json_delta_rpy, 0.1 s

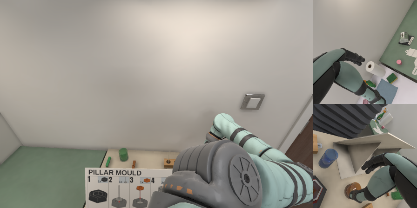R -5 -545 191, 0 0 -100, 53 85 0, 52, tips 13 8 105, 20 72 105, 5 73 105. L 306 469 598, 0 0 -100, -100 0 0, 81, tips 13 10 103, 18 -89 104, 3 -90 105. Base. Head -67 33. Camera 23 -81 787, 32 -77 -55, -92 -39 0

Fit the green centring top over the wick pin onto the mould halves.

{"right": {"position": {"x": 21.8, "y": 4.6, "z": -0.2}, "rotation": {"roll": 0.0, "pitch": -0.1, "yaw": 2.5}, "grip": 0.67}, "left": {"position": {"x": 0.2, "y": -0.5, "z": 0.0}}}
